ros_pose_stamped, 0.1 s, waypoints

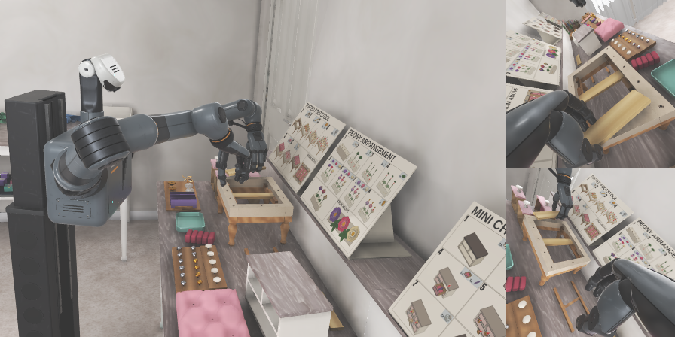R 466 -33 304, -1 0 -100, 71 70 -1, 42, tips 17 17 124, 26 76 125, 6 76 125, -13 40 67. L 518 430 197, -1 11 -99, -42 90 11, 31, tips 16 -22 123, 26 -70 125, 6 -68 124, -13 -42 57. Base. Camera 544 -1285 759, -1 95 -32, 100 4 8
right_pose: {position: {x: 0.4663, y: -0.0325, z: 0.3035}, orientation: {x: -0.386, y: -0.923, z: 0.003, w: 0.002}}
right_gripper: {position: 0.0420}
right_thumb: {thumb_x: 0.0171, thumb_y: 0.0175, thumb_z: 0.1241}
right_index: {index_x: 0.0262, index_y: 0.0759, index_z: 0.1249}
right_middle: {middle_x: 0.0056, middle_y: 0.0760, middle_z: 0.1248}
right_ring: {ring_x: -0.0131, ring_y: 0.0402, ring_z: 0.0666}
left_pose: {position: {x: 0.5177, y: 0.4300, z: 0.1967}, orientation: {x: -0.215, y: 0.975, z: 0.057, w: 0.005}}
left_gripper: {position: 0.0309}
left_thumb: {thumb_x: 0.0157, thumb_y: -0.0219, thumb_z: 0.1233}
left_index: {index_x: 0.0256, index_y: -0.0702, index_z: 0.1249}
left_middle: {middle_x: 0.0056, middle_y: -0.0683, middle_z: 0.1241}
left_ring: {ring_x: -0.0135, ring_y: -0.0420, ring_z: 0.0570}
base: {forward: 0.0000, left: 0.0000, turn_left: 0.000}

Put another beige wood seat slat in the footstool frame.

right_pose: {position: {x: 0.4666, y: -0.0326, z: 0.3033}, orientation: {x: -0.383, y: -0.924, z: 0.002, w: 0.002}}
right_gripper: {position: 0.0419}
right_thumb: {thumb_x: 0.0171, thumb_y: 0.0177, thumb_z: 0.1241}
right_index: {index_x: 0.0257, index_y: 0.0759, index_z: 0.1249}
right_ring: {ring_x: -0.0133, ring_y: 0.0403, ring_z: 0.0661}
left_pose: {position: {x: 0.5361, y: 0.3695, z: 0.1853}, orientation: {x: -0.134, y: 0.989, z: 0.062, w: 0.007}}
left_gripper: {position: 0.0171}
left_thumb: {thumb_x: 0.0197, thumb_y: -0.0419, thumb_z: 0.1183}
left_index: {index_x: 0.0247, index_y: -0.0590, index_z: 0.1222}
left_middle: {middle_x: 0.0056, middle_y: -0.0598, middle_z: 0.1213}
left_ring: {ring_x: -0.0134, ring_y: -0.0425, ring_z: 0.0565}
